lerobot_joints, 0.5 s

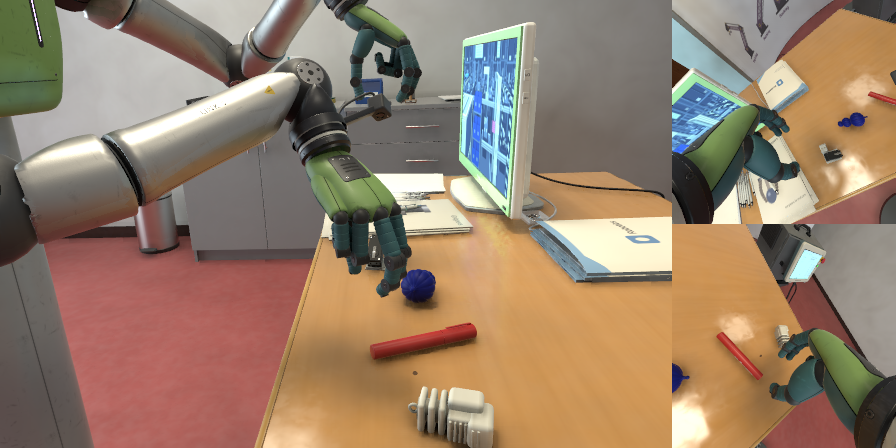R joints 40 2 -53 83 -5 -107 89, 563 -28 111, 0 1 -100, 71 -70 0, 45, tips 15 18 124, 23 75 125, 6 81 125, -10 40 66, -21 39 60. L joints 42 49 -28 113 47 -94 43, 540 284 286, -8 -7 -99, -99 -10 9, 51, tips 15 -13 124, 24 -78 126, 6 -81 125, -10 -40 66, -21 -39 60. Camera 639 -523 333, -21 93 -31, 98 21 -5
{"right_j1.pos": 39.5, "right_j2.pos": 2.5, "right_j3.pos": -53.3, "right_j4.pos": 82.9, "right_j5.pos": -5.0, "right_j6.pos": -107.2, "right_j7.pos": 88.8, "right_grip.pos": 47, "right_thumb_x.pos": 14.9, "right_thumb_y.pos": 17.7, "right_thumb_z.pos": 124.3, "right_index_x.pos": 23.3, "right_index_y.pos": 75.5, "right_index_z.pos": 125.3, "right_middle_x.pos": 6.2, "right_middle_y.pos": 80.7, "right_middle_z.pos": 125.4, "right_ring_x.pos": -9.7, "right_ring_y.pos": 39.6, "right_ring_z.pos": 66.1, "right_little_x.pos": -21.2, "right_little_y.pos": 38.9, "right_little_z.pos": 59.8, "left_j1.pos": 41.6, "left_j2.pos": 49.1, "left_j3.pos": -28.3, "left_j4.pos": 113.2, "left_j5.pos": 47.1, "left_j6.pos": -93.7, "left_j7.pos": 42.7, "left_grip.pos": 53, "left_thumb_x.pos": 15.2, "left_thumb_y.pos": -13.4, "left_thumb_z.pos": 124.3, "left_index_x.pos": 23.6, "left_index_y.pos": -78.5, "left_index_z.pos": 125.7, "left_middle_x.pos": 6.0, "left_middle_y.pos": -80.7, "left_middle_z.pos": 125.4, "left_ring_x.pos": -9.8, "left_ring_y.pos": -40.0, "left_ring_z.pos": 65.9, "left_little_x.pos": -21.4, "left_little_y.pos": -39.1, "left_little_z.pos": 59.9}

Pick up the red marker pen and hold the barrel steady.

{"right_j1.pos": 46.9, "right_j2.pos": -5.1, "right_j3.pos": -57.9, "right_j4.pos": 59.7, "right_j5.pos": 0.8, "right_j6.pos": -103.7, "right_j7.pos": 105.8, "right_grip.pos": 40, "right_thumb_x.pos": 15.0, "right_thumb_y.pos": 21.4, "right_thumb_z.pos": 123.8, "right_index_x.pos": 23.3, "right_index_y.pos": 72.9, "right_index_z.pos": 125.3, "right_middle_x.pos": 6.1, "right_middle_y.pos": 73.9, "right_middle_z.pos": 124.9, "right_ring_x.pos": -9.7, "right_ring_y.pos": 39.7, "right_ring_z.pos": 66.1, "right_little_x.pos": -21.0, "right_little_y.pos": 39.0, "right_little_z.pos": 59.6, "left_j1.pos": 42.6, "left_j2.pos": 47.6, "left_j3.pos": -27.4, "left_j4.pos": 110.6, "left_j5.pos": 49.2, "left_j6.pos": -97.2, "left_j7.pos": 46.9, "left_grip.pos": 47, "left_thumb_x.pos": 15.2, "left_thumb_y.pos": -16.0, "left_thumb_z.pos": 123.8, "left_index_x.pos": 23.6, "left_index_y.pos": -75.1, "left_index_z.pos": 125.1, "left_middle_x.pos": 6.0, "left_middle_y.pos": -76.7, "left_middle_z.pos": 124.9, "left_ring_x.pos": -9.8, "left_ring_y.pos": -41.0, "left_ring_z.pos": 65.8, "left_little_x.pos": -21.4, "left_little_y.pos": -39.1, "left_little_z.pos": 58.9}
